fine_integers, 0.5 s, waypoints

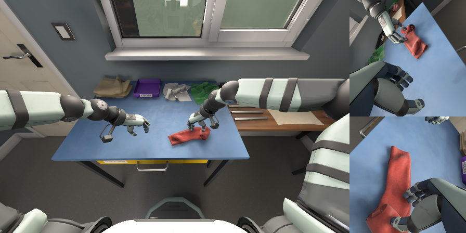R 461 -112 854, -11 -27 -96, 33 90 -29, 40, tips 12 13 105, 18 65 105, 3 65 105, -10 66 102. L 422 154 888, 1 -1 -100, -43 90 -1, 36, tips 13 -15 104, 18 -64 105, 3 -63 105, -11 -64 102. Base. Head 0 49. Camera 132 1 1329, 66 0 -75, 0 -100 0
46085,-11192,85400,-5397,-30042,4367,3993,1231,1291,10457,1797,6542,10529,349,6547,10518,-1037,6639,10230,42231,15441,88837,-6840,30606,-113,3575,1261,-1523,10418,1771,-6368,10543,320,-6347,10504,-1065,-6400,10235,0,0,0,7,8493

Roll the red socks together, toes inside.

45565,-12358,88906,-5528,-30776,928,4040,1246,1257,10456,1793,6582,10527,353,6583,10513,-1033,6597,10231,42214,15411,88846,-6840,30604,-100,3618,1250,-1486,10419,1768,-6393,10542,316,-6374,10501,-1079,-6398,10207,-2,22,0,15,8495
